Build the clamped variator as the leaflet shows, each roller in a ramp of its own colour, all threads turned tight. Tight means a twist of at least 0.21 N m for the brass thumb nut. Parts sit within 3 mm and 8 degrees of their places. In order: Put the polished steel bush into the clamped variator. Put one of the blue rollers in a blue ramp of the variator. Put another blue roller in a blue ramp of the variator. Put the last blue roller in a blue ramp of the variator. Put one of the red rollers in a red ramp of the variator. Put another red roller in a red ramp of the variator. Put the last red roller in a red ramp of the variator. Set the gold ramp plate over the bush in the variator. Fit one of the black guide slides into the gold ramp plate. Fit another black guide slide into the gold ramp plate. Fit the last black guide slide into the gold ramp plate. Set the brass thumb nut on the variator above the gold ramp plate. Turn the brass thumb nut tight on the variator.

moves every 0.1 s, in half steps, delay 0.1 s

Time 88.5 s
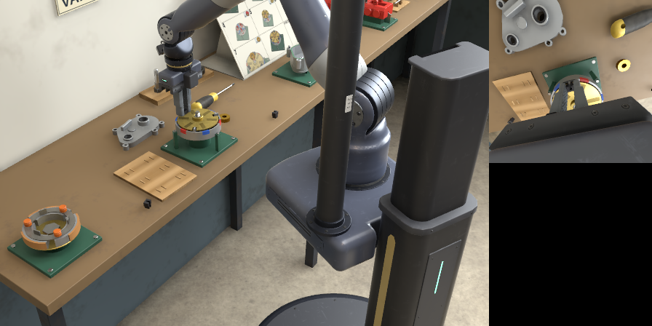C535 R459702591501600499559500581015e510585558

R502500500500500500510
R502500500500500500509
hold
hold
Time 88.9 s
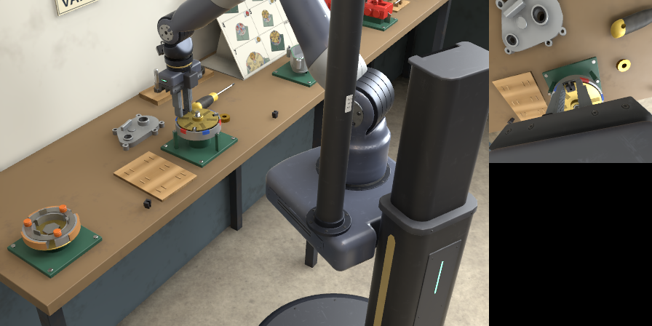C535 R458702591501600499559500581024e510585558

R504490501500500502500
R509470504
R525460511505500505510
R551472525513498511500
R577484540520498516500
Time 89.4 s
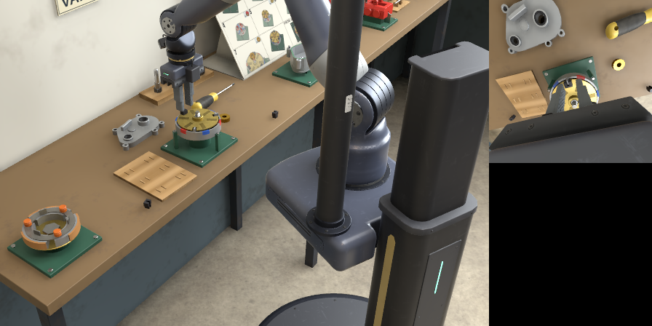C535 R462697593498600503559499581032e518580555

R593490549523498519500
R602492551520496518500
R608494553517496513500
R610496553511498504500
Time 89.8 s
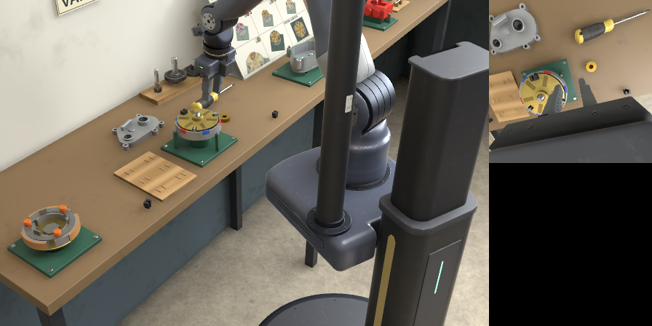C535 R482695603484597517557495582034e533573554

R614500550503498493500
R609514545495496487500
R597538538486496483500
R583560532481498482500
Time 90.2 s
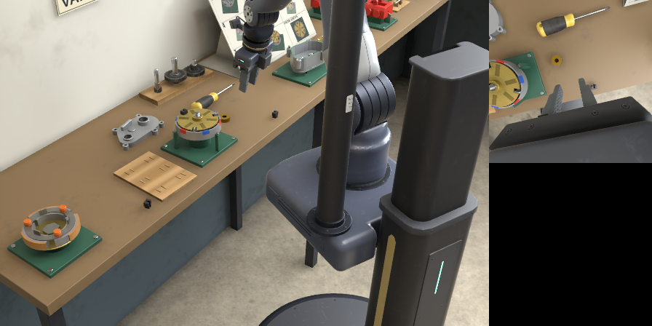C535 R505697614488598517554492584034e539574560

R560566521480498484500
R544562513481498488500
R528546508486498491500
R517530504492498494500
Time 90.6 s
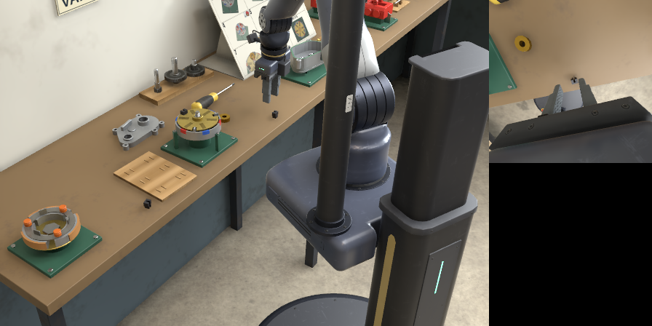C535 R516709618497600504553498585034e538580572

R506514501497500497500
hold
hold
hold
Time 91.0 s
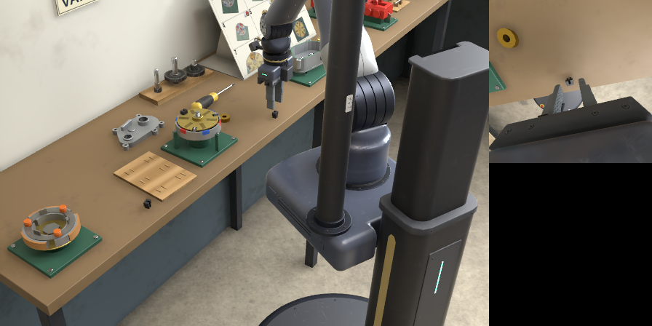C535 R518713618500600500552500585034e537583576

hold
R501510496500502500494
R503522493
R503528495500502502500
R503526495500502502500
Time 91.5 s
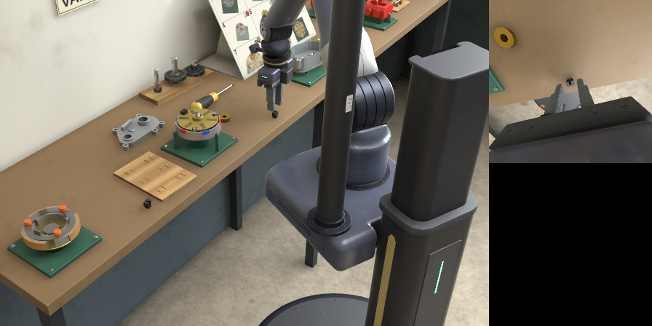C535 R518715618500600500553500585028e536584577

R502520498500502500500
R500512500
R500506500
R502502498
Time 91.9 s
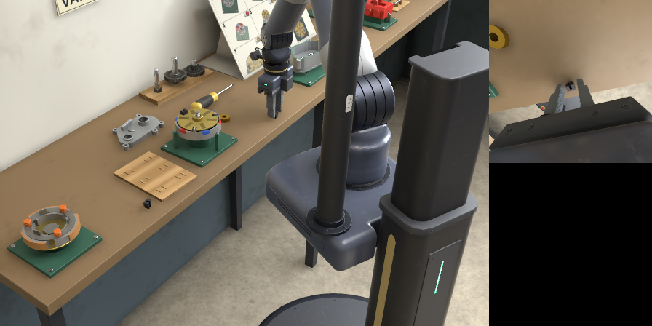C535 R518720618500600500554500584028e535587581

hold
hold
R502498500500500500472
hold
hold
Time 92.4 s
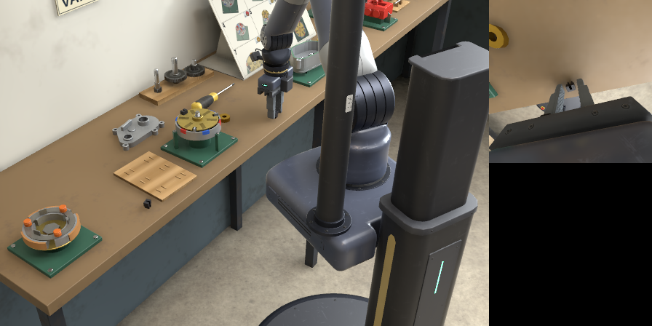C535 R519720617500600500554500584023e535587581

hold
hold
hold
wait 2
R500476498500498500500
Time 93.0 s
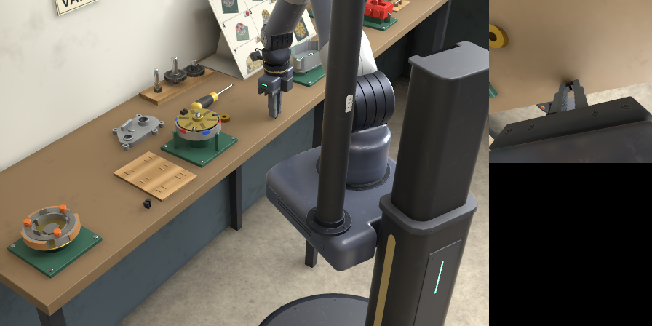C535 R519720617500600500554500584015e535587581

R497452497502494502500
R492438494507480505500
R488432491513464505500
R483428487517454504500
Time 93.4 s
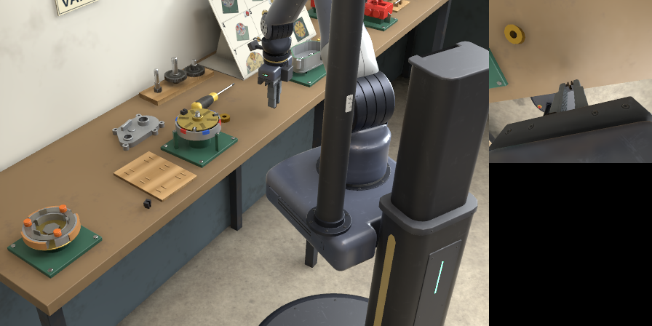C535 R517708616497600505541497591015e538579570

R478428484519450504500
R471438480517448502500
R463446473517446502500
R456462467516446500500
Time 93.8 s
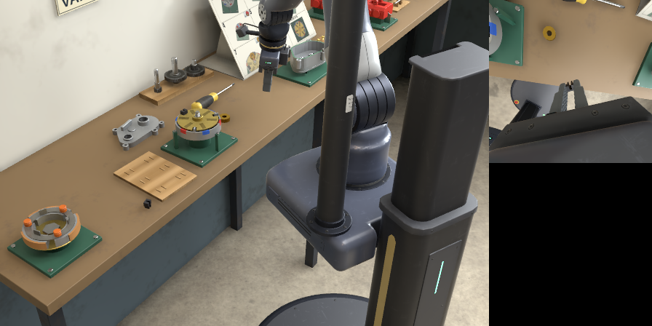C535 R510694612491598516504484599015e542571555

R449476458515444501500
R440488452512444499500
R435494447510444498500
R434500443509444496500
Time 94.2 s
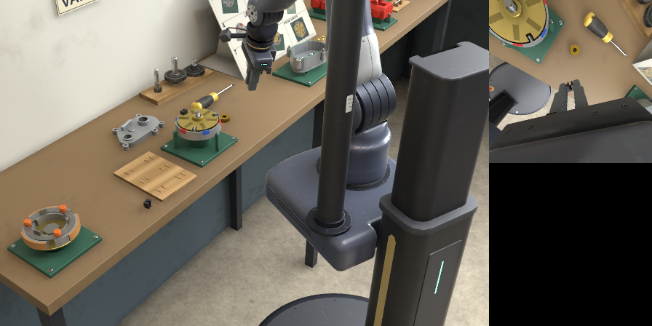C535 R498691602484597521463475590015e541569548

R434500443507444494500
R438500444502446489500
R438500442498444484500
R440500442496446482500
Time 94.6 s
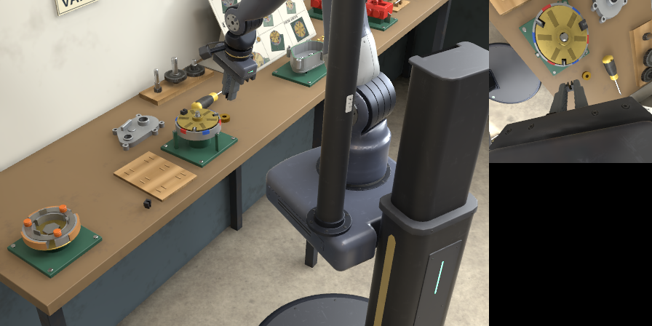C535 R484691590484597516428477565015e536570545

R444500445492448483500
R446502444490448482500
R452504449490450484500
R458508458491456486500
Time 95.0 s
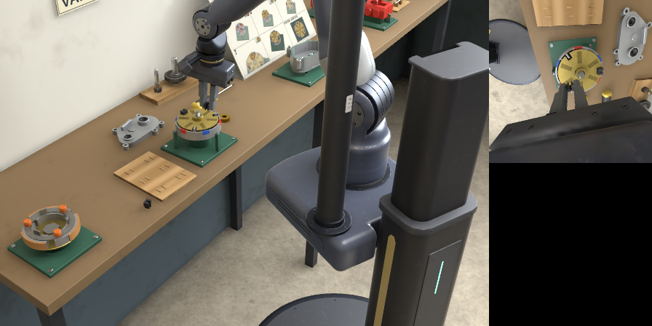C535 R472692578493600506406492533015e527573545

R468512468491464490500
R481514480494472493500
R491514488495482495500
R497508495497490497500
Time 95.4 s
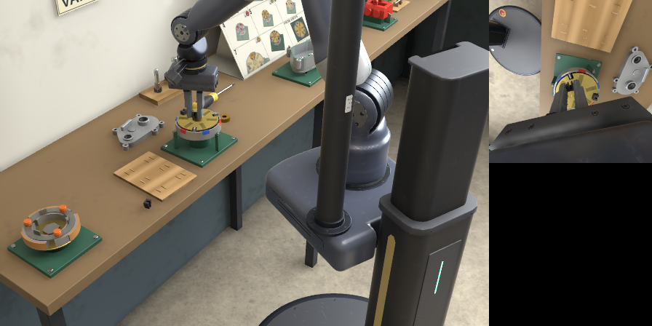C535 R467695572499600500401499512015e521576546

hold
hold
R504500499
R502500500
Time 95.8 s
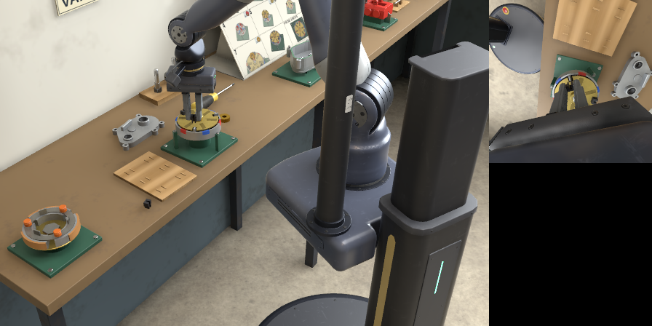C535 R467695572500600500401500510015e520576546

R502502500
R502506500
R502510498
R500510498
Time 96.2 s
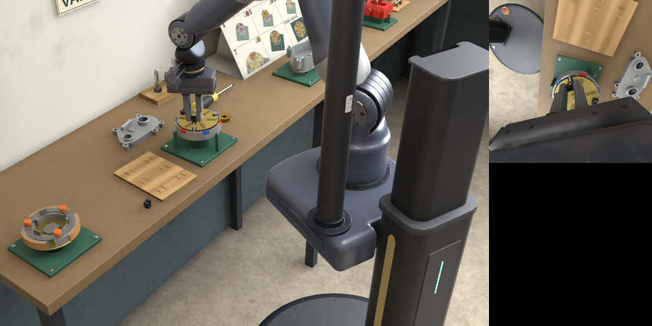C535 R467697572500600500401500511015e519576546

R500510500
R502510502
R502510500
R502510500
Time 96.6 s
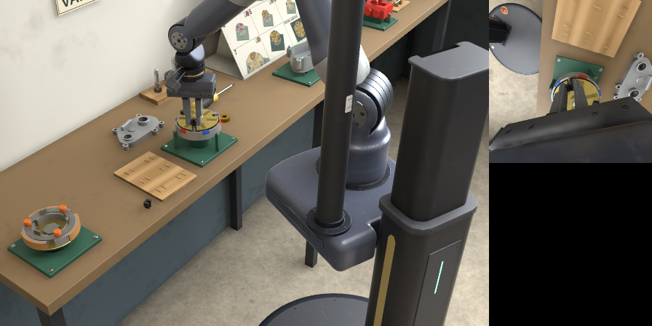C535 R467699572500600500401500511015e518577547

R502510500
R502510502
R502510500
R502508500
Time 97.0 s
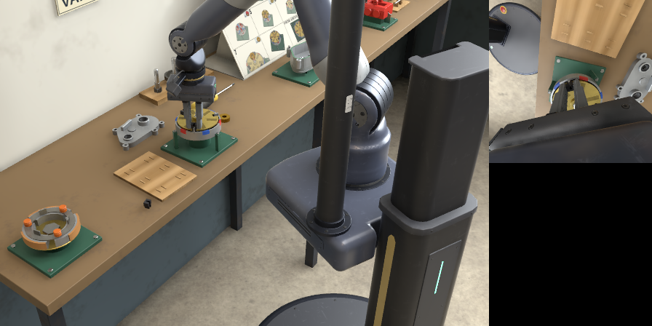C535 R467702572500600500401500511015e516578548

hold
hold
hold
R500500500500500500510
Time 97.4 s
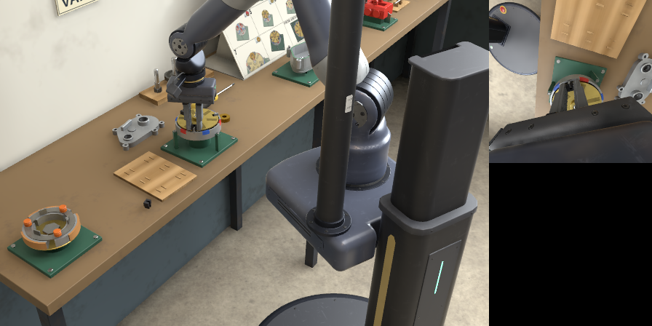C535 R467702572500600500401500511015e516579548

R500500500500500500509
hold
hold
R502486500
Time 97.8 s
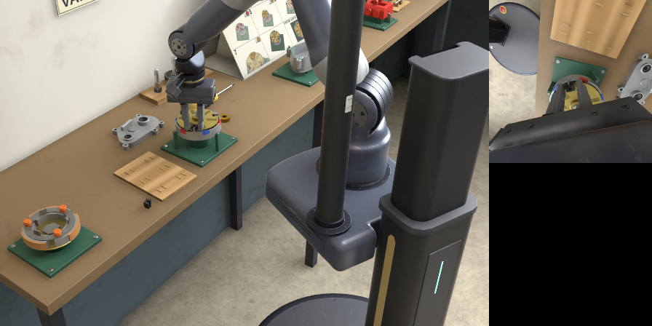C535 R467702572500600500401500511024e516579548

R501464496500504502500
R494460483502514508510
R482474465501528514500
R472488451500540518500
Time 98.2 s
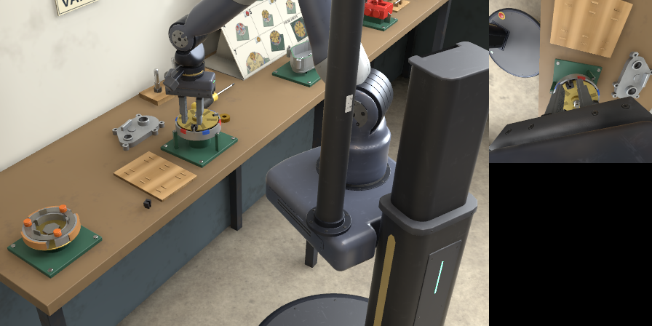C535 R464696568495600501402495521034e520575544

R469494444499548521500
R466496440497550523500
R465496438495552524500
R465494436493552522500
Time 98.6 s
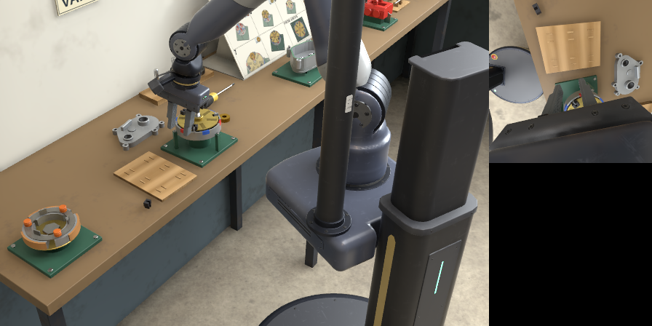C535 R457695555480598504419481555034e522573537

R467494434488554519500
R469494435484552512500
R468496431480554504500
R469500435480554501500
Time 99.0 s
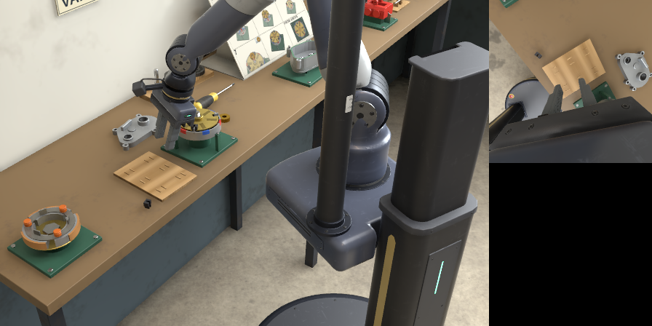C535 R450694541473596504449482584034e521573531

R474506440480552494500
R479516445481552490500
R483528451485554487500
R487540462488552484500
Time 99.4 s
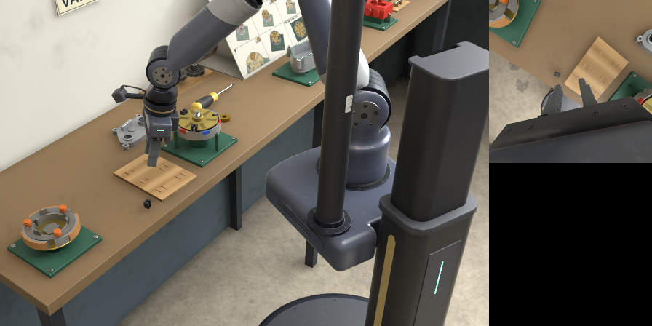C535 R444698528480598502486496599034e513577527

R491550469490550482500
R494552475492546481500
R498546480494540483500
R499536486497532486500
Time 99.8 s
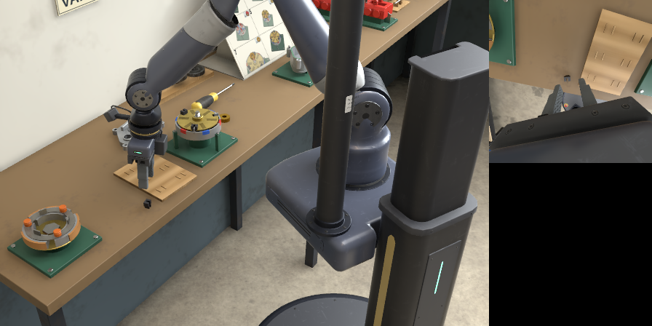C535 R443708522495600501520501598034e501585525

R498528490498522490500
R501516494499514494500
hold
hold
